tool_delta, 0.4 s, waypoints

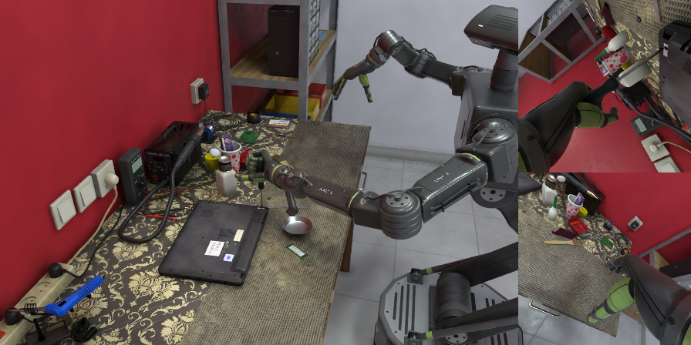R 312 661 1585, 0 100 0, -96 0 29, 96, tips 15 -12 123, 21 106 124, 4 106 125, -13 107 122, -28 104 102. L -81 726 1223, -98 8 20, -20 -3 -98, 0, tips 34 -44 120, 20 -42 65, 5 -40 64, -10 -38 60, -23 -37 55. Camera 880, -1 52 86, 100 2 0

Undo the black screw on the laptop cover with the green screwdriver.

R500500500 L507524495461499498500t500499500i501499498m500499498r500499496l502499498
